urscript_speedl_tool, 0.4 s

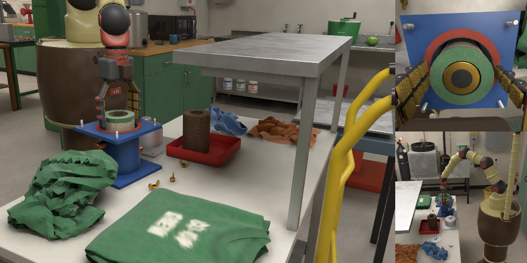R -222 316 1005, -1 100 1, -58 0 -81, 108. Camera 483, 1 33 94, 100 -3 0

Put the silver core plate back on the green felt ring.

speedl(in_tool([-0.001, -0.071, -0.145, 0.00, 0.01, -0.39]), a=5)
rq_move(39)
